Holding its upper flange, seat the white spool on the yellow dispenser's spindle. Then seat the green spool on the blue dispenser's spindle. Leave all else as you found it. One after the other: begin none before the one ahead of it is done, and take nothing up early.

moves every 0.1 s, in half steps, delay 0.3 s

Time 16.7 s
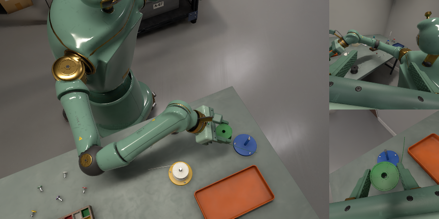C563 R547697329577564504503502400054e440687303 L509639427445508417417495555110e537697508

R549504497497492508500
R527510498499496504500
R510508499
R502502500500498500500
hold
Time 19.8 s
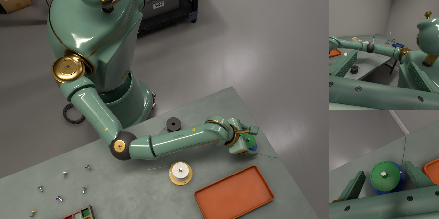C563 R568717329568572512515502401086e459691315 L509639427445508417417495555110e537697508

R462426495
R460428495
R460434495
R466448495
R476462497
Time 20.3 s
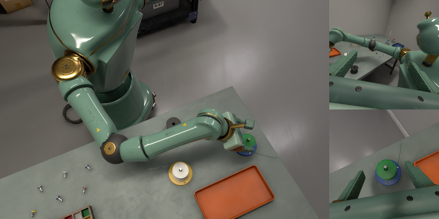C563 R561702328569572511515501401086e454684310 L509639427445508417417495555110e537697508

R486476498
hold
hold
hold
hold
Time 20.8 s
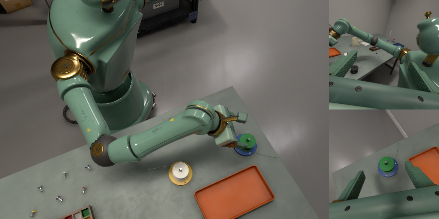C563 R553689327568572512515501401086e449677307 L509639427445508417417495555110e537697508

hold
hold
hold
hold
hold
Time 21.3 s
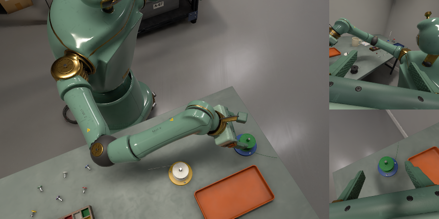C563 R553689327568572512516501401086e449677307 L509639427445508417417495555110e537697508

hold
hold
